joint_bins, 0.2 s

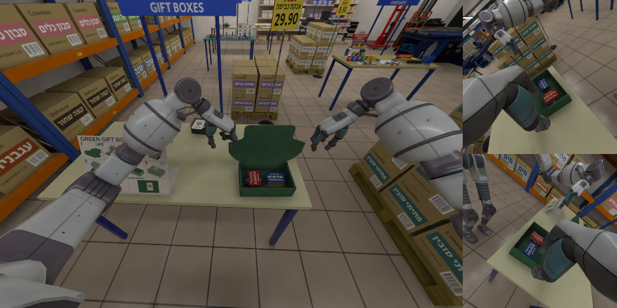R joints 72 46 -40 82 99 -99 -74, 707 -305 1048, 1 0 -100, -23 97 0, 23, tips 21 28 153, 22 88 155, 9 54 93. L joints 62 35 -33 104 83 -92 -38, 648 114 1058, 1 -1 -100, -5 100 -1, 40, tips 22 -16 154, 21 -97 155, 9 -54 93. Torso joints 522. Base. Head 8 45. Camera 164 12 1499, 70 10 -71, 14 -99 0

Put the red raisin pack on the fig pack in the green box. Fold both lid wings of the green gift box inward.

135 121 124 119 128 117 113 36 128 130 128 128 126 128 128 128 128 134 124 126 117 135 121 110 59 128 124 128 129 132 128 128 128 128 128 128 128 128 128 128
